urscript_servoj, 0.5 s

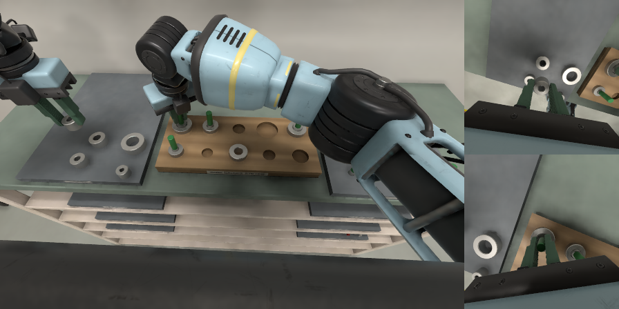R joints 110 -12 -82 60 71 -83 36, 550 158 64, 21 15 -97, 57 -82 0, 14. L joints 128 67 -92 109 -84 96 -131, 466 361 134, 1 1 -100, 11 -99 0, 29. Torso joints 405. Base. Head 3 56. Camera 185 3 438, 56 3 -83, 4 -100 0
servoj([1.9227, -0.2094, -1.4308, 1.0521, 1.2403, -1.4498, 0.6366]) # right
rq_move(222) # right
servoj([2.2292, 1.1640, -1.6084, 1.9090, -1.4645, 1.6729, -2.2802]) # left
rq_move(187) # left
set_torso([0.405])
set_base([0.000, 0.000, 0.0000])
set_head([0.0448, 0.9778])

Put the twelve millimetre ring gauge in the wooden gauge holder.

servoj([1.9317, -0.2089, -1.4225, 1.0551, 1.2443, -1.4598, 0.6369]) # right
rq_move(185) # right
servoj([2.2322, 1.1541, -1.6036, 1.9141, -1.4590, 1.6780, -2.2645]) # left
rq_move(254) # left
